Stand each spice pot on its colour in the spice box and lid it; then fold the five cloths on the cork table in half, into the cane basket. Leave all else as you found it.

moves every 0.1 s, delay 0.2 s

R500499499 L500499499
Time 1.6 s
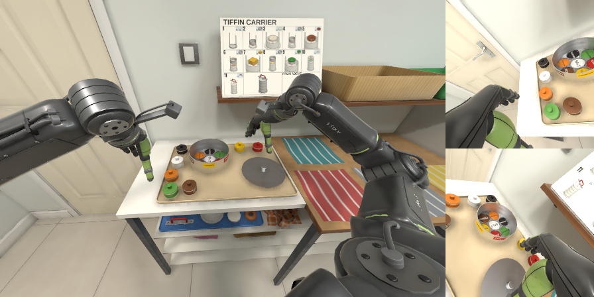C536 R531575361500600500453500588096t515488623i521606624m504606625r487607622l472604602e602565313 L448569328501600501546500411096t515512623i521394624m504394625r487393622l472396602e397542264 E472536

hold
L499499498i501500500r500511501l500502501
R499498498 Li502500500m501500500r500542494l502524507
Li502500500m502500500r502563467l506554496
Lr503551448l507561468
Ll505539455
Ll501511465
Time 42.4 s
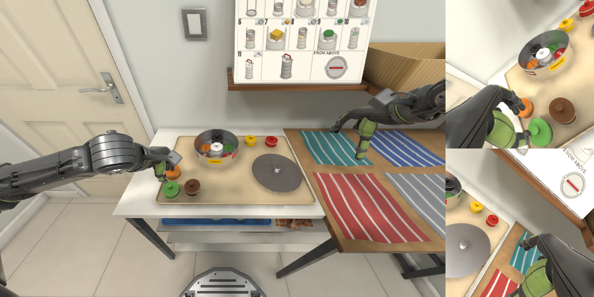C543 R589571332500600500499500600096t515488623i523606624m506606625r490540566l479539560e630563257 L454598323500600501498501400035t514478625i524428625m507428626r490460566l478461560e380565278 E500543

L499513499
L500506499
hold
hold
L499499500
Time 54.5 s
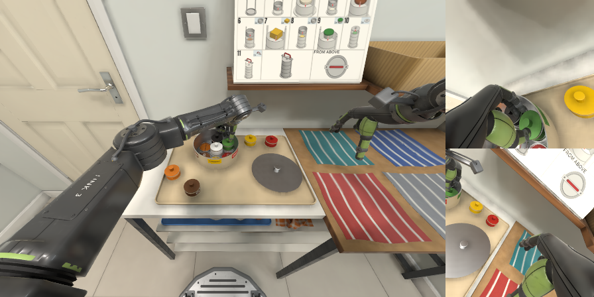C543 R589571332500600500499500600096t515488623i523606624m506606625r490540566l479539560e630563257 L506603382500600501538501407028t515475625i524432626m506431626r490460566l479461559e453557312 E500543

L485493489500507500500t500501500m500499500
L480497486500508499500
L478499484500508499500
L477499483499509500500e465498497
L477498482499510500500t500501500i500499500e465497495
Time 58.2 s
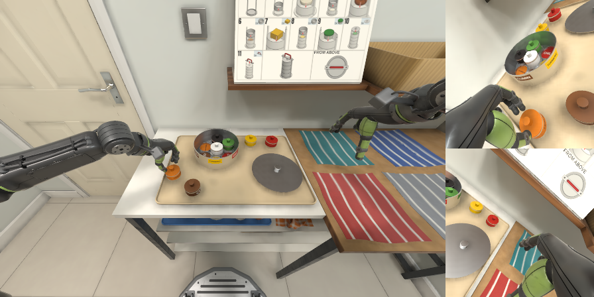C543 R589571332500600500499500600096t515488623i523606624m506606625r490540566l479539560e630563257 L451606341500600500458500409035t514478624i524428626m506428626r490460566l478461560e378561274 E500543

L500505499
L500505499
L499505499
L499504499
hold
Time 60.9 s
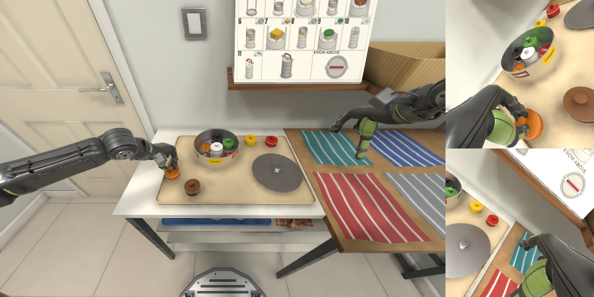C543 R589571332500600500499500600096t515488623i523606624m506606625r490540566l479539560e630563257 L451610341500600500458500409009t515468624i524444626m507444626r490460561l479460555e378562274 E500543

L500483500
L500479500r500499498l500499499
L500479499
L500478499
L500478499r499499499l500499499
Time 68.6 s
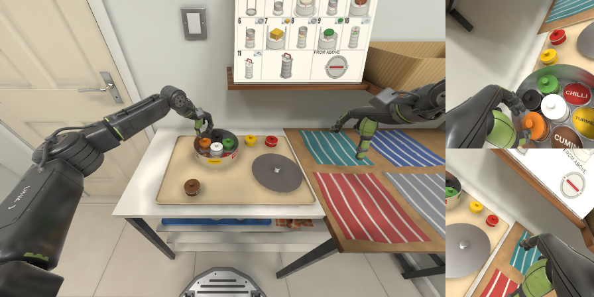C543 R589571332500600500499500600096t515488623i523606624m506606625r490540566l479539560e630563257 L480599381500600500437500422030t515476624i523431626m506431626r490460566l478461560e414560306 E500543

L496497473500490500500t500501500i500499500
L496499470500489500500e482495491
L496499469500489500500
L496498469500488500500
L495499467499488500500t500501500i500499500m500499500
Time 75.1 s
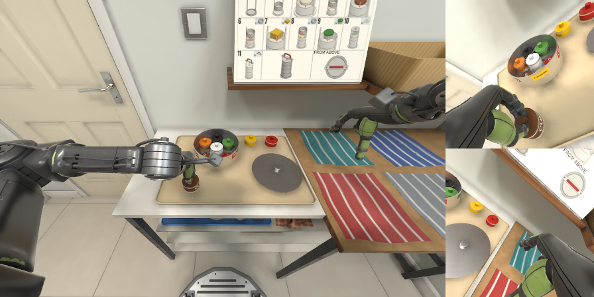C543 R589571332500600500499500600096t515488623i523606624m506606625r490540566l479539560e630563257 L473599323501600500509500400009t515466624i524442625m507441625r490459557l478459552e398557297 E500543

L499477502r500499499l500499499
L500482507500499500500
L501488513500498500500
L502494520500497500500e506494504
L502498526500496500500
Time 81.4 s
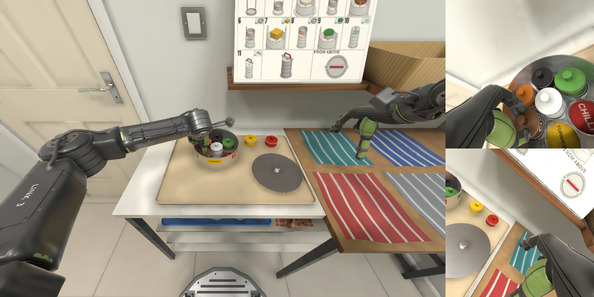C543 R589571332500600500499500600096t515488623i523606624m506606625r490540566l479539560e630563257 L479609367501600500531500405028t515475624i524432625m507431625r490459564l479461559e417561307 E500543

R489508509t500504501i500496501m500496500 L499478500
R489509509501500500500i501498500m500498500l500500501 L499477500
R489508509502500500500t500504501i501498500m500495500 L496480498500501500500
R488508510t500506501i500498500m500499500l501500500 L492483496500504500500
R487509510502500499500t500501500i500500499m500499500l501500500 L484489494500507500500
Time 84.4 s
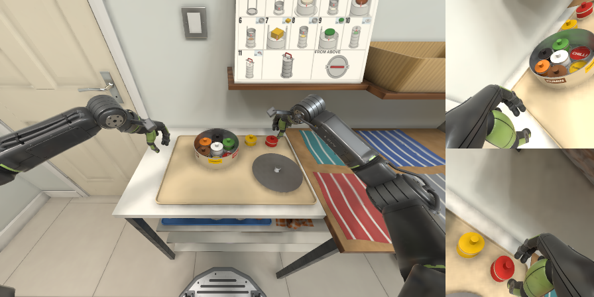C543 R559600383500599512500488599037t515521624i524573626m506573625r490541566l479539560e600580294 L441595355500600500466500406029t515475624i524431625m507431625r490459565l479461559e380557278 E500543

R501506503t500499500i500501500m500501500
R500502501
hold
hold
hold
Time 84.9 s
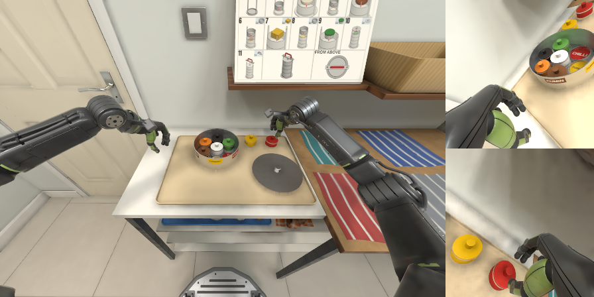C543 R559603386500599512500488599036t515521624i524573625m506573625r490541566l479539560e598581294 L441595355500600500466500406029t515475624i524431625m507431625r490459565l479461559e380557277 E500543

hold
L501499499
R500498498
hold
R501498498 L501499499
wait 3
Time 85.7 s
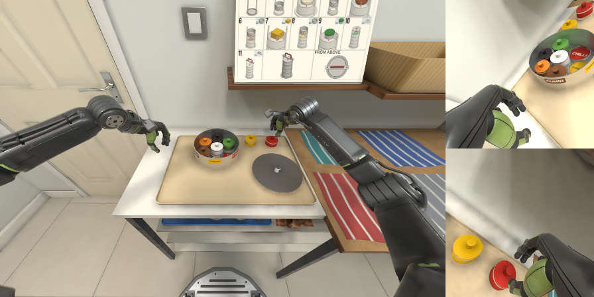C543 R559603386500599512500488599036t515521624i524573625m506573625r490541566l479539560e599581294 L441595355500600500466500406029t515475624i524431625m507431625r490459565l479461559e380557278 E500543

R499501500
R499504500
R499505500
R499504501
R499504501
R499505500
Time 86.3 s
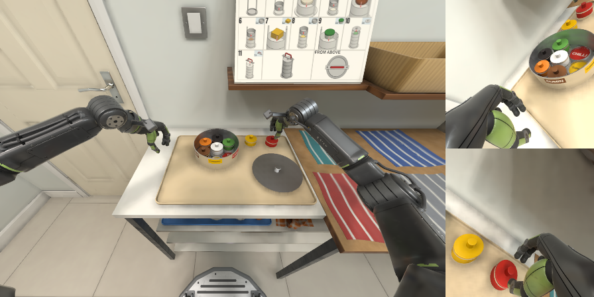C543 R558605386500599512500488599036t515521624i524573625m506573625r490541566l479539560e598582294 L441595355500600500466500406029t515475624i524431625m507431625r490459565l479461559e380557278 E500543

R500505499
R500504499
R500504499
R500504499
R501504499
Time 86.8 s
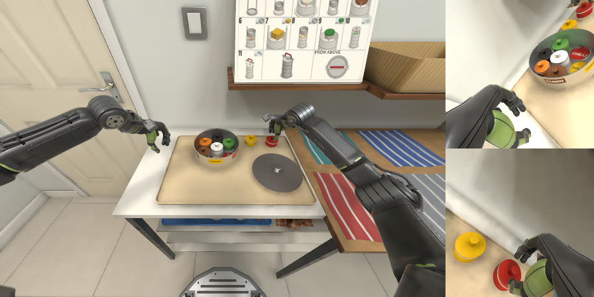C543 R558608387500599512500488599036t515521624i524573625m506573625r490541566l479539560e598583294 L441595355500600500466500406029t515475624i524431625m507431625r490459565l479461559e380557278 E500543

R501502499
hold
R500499499
hold
Rt500505500i500495500m500495500
hold
Ri500495500m500495500
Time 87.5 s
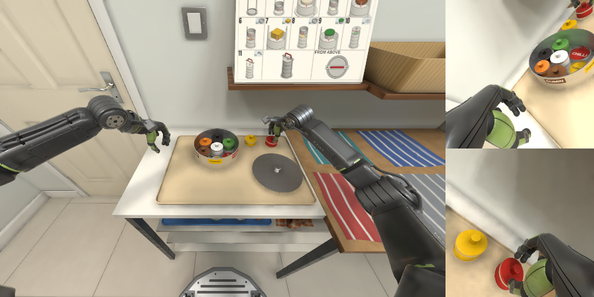C543 R558610387500599512500488599036t515521624i524573625m506573625r490541566l479539560e598584293 L441595355500600500467500406029t515475624i524431625m507431625r490459565l479461559e380557278 E500543

Rt500504500i500495500m500495500
Rt500504500i500495500m500495500
Rt500504500i500494500m500495500
Rt500504500i500494500m500495500
Rt500504500i500494500m500495500
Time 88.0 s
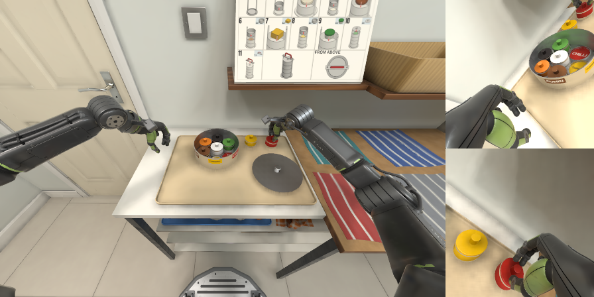C543 R558610387500599512500488599020t515529624i524564626m506564625r490541566l479539560e598584293 L441595355500600500467500406029t515475624i524431625m507431625r490459565l479461559e380557278 E500543

Rt500504500i500494500m500495500
Rt500504500i500494500m500494500
Rt500502499i499498499m500498499
Rt500508498i499497498m500497498r500500499l500500499
Rt501513496i499496498m499496497r500500497l501500497
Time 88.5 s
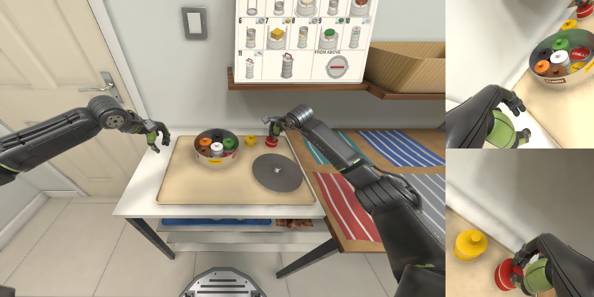C543 R558610387500599512500488599011t515532625i524557626m506558626r490541566l479539560e598584294 L441595355500600500466500406029t515475624i524431625m507431625r490459565l479461559e380557278 E500543

Rt501514496i499494498m499495497
Ri499493498m500493497r500500497l501501497
Rm500493497r500500497l501501497
hold
Rr500500497l500500498
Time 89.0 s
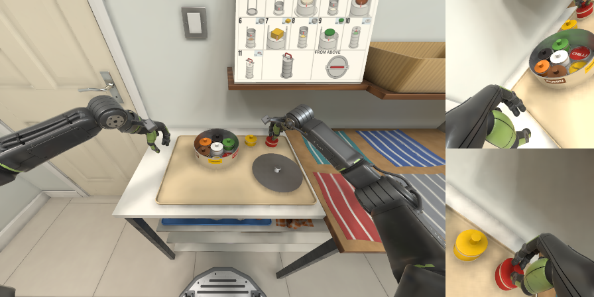C543 R558610387500599512500488599009t515534624i524557625m506559625r490540562l479540556e598584293 L441595355500600500466500406029t515475624i524431625m507431625r490459565l479461559e380557278 E500543

hold
R500498499r500501497l500500498
R500492498
R500485496
R499484493t501513496r499501498l500501499
R498486489
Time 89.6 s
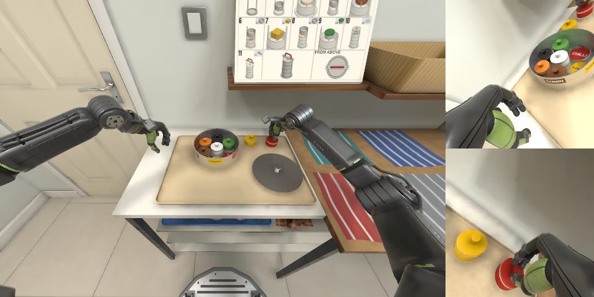C543 R558607386500599512500488599009t515533624i524556625m506558625r490541558l479540552e598582294 L441595355500600500466500406029t515475624i524431625m507431625r490459565l479461559e380557278 E500543

R496489485
R496492483r500501499l500501499
R495494481e505504494
R495493480
R495493479
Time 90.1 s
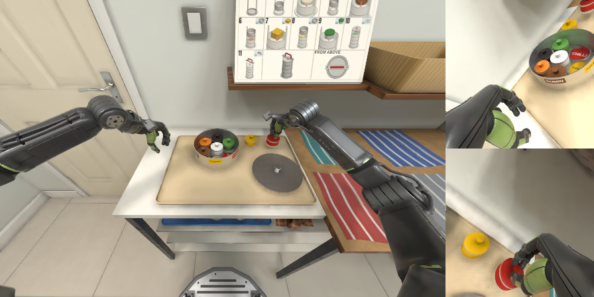C543 R556602380500599513500487599009t515534624i524556625m506558625r490542556l478541551e601582291 L441595355500600500466500406029t515475624i524431625m507431625r490459565l479461559e380557278 E500543

R493491480
R489489483500501500500
R486487486500503500500
R483485488499503500500
R481483489499504500500
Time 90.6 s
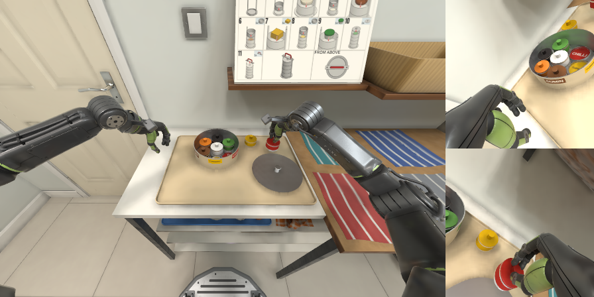C543 R552598370500599513502487599009t515534624i524556625m506558625r490543556l478542551e603582290 L441595355500600500466500406029t515475624i524431625m507431625r490459565l479461559e380557278 E500543

R479483489500504500500
R479484489500504500500
R477487492500504500500
R475491496500504500500e484488515
R474495499500503500500e486484514
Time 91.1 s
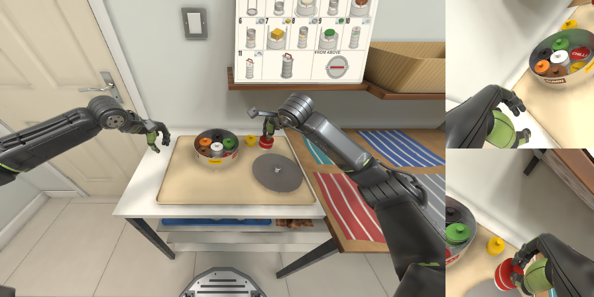C543 R541590364501599512509487599009t515534624i524556625m506558625r490543556l478542551e595579297 L441595355500600500466500406029t515475624i524431625m507431625r490459565l479461559e380557278 E500543

R473498500500502500500e484486513
R473499500500502500500e482485513
R473498501500502500500e481484513
R473498501500502500500e481484512
R474498501500503501500e480484511
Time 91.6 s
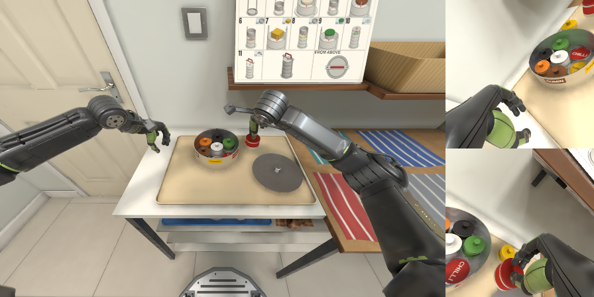C543 R524589364502599512514488598009t515534624i524556625m506558625r490543556l478542551e586570305 L442595355500600500467500406029t515475624i524431625m507431625r490459565l479461559e380557278 E500543

R475498500e482484509
R476499500500502500500e482484508
R478499501500502500500e482485507
R480500501501502500500e482487506
R486505500e486494504
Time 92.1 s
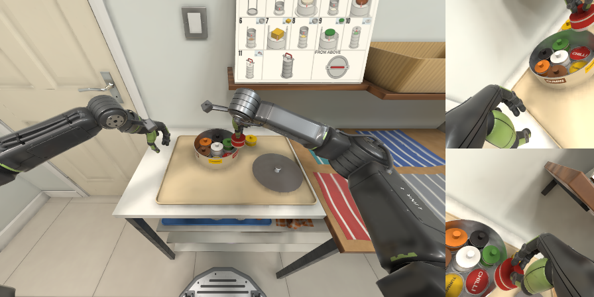C543 R512589365503599512518488598009t515534624i524556625m506558625r490543556l478542551e576561310 L442595355500600500467500406029t515475624i524431625m507431625r490459565l479461559e380557278 E500543

R492511499
R498516499
R500517499t502513496i498493497m500494498
R501517499
R501518499
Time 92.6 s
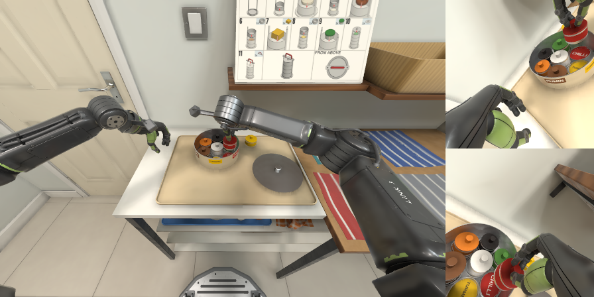C543 R506595365503599512520487597009t515534624i524556625m506558625r490543556l478542551e572563310 L442595355500600500467500406029t515475624i524431625m507431625r490459565l479461559e380557278 E500543

R501517499500501500500
R501515499
R501509499
hold
hold
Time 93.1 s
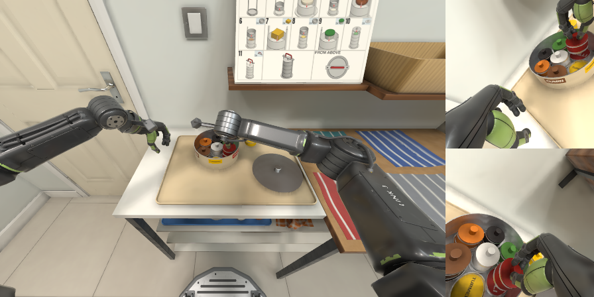C543 R506604365503599512521488597009t516533624i524556625m506558625r490543556l478542551e573567310 L442595355500600500466500406029t515475624i524431625m507431625r490459565l479461559e380557278 E500543

hold
R500499499
R500501498
R500503497
R500504497
R500504498
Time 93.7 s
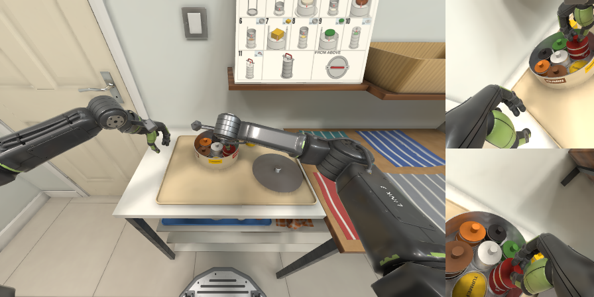C543 R506605364503599512521488597009t516533624i524556625m506558625r490543556l478542551e573567310 L442595355500600500467500406029t515475624i524431625m507431625r490459565l479461559e380557278 E500543

R500504498
R501504499
R501504499
R501504499
R501503499
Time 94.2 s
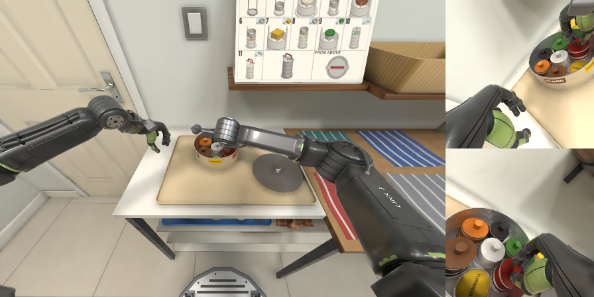C543 R505608364503599512521488597009t516533624i524556625m506558625r490543556l478542551e573569309 L442595355500600500467500406029t515475624i524431625m507431625r490459565l479461559e380557278 E500543

R501502499
hold
R501499499
hold
R501499499
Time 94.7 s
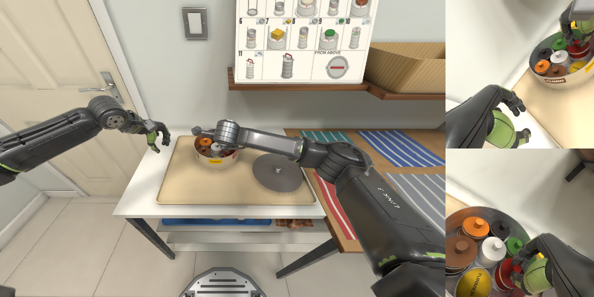C543 R505609364503599512521487597009t516534624i524557625m506558625r490543556l478542551e573569309 L442595355500600500466500406029t515475624i524431625m507431625r490459565l479461559e380557278 E500543

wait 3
Rt500510497i498495498m500495498
Rt500503499i499498499m500498499
Rt500499500i500501500m500501500
Rt500497500i501503500m500503500
Rt500495500i500505500m500505500
Rt500491500i500511500m500510500r500500503l500498504
Rt500494500i499509500m500508500r500499504l500499503
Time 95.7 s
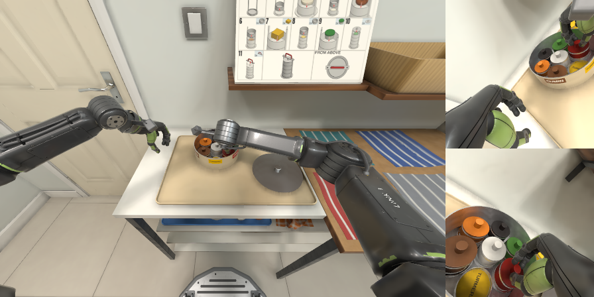C543 R505609364503599512521488597015t516531624i524560625m506562626r490543556l478542551e573569309 L442595355500600500466500406029t515475624i524431625m507431625r490459565l479461559e380557278 E500543

Rt500497500i500505500m500504500r500498507l501498506
Rr500499504l501500503
Rr500501504l500500503
Rr500500502l500500502
Rr500500502
